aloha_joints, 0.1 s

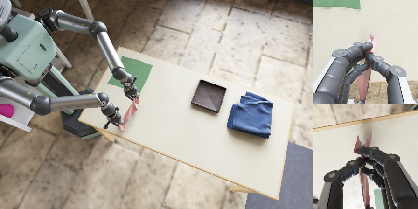R joints 99 6 -120 58 -68 20 -35, 670 -92 143, 5 0 -100, -100 1 -5, 0, tips 0 -11 144, 23 -3 144, 0 6 149, -23 -5 144. L joints 98 9 -118 58 -69 18 -39, 674 115 144, 5 0 -100, 100 -1 5, 0, tips 0 9 144, 23 3 144, 0 -8 149, -23 3 145. Torso joints 819. Base. Camera 1118 -328 1443, -19 33 -93, 90 43 -3
[1.708, 0.165, -2.055, 1.014, -1.201, 0.314, -0.688, 0.00, 0.000, 0.009, 0.144, 0.023, 0.003, 0.144, 0.000, -0.008, 0.149, -0.023, 0.003, 0.145, 1.720, 0.113, -2.089, 1.012, -1.179, 0.341, -0.616, 0.00, 0.000, -0.011, 0.144, 0.023, -0.003, 0.144, 0.000, 0.006, 0.149, -0.023, -0.005, 0.144, 0.819, 0.000, 0.000, 0.000]

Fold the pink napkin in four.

[1.708, 0.187, -2.046, 1.052, -1.187, 0.283, -0.671, 0.00, 0.000, 0.001, 0.140, 0.023, 0.004, 0.144, 0.000, 0.004, 0.144, -0.023, 0.004, 0.145, 1.720, 0.127, -2.084, 1.037, -1.172, 0.322, -0.607, 0.00, 0.000, -0.004, 0.141, 0.023, -0.003, 0.144, 0.000, -0.005, 0.144, -0.023, -0.005, 0.145, 0.819, 0.000, 0.000, 0.000]
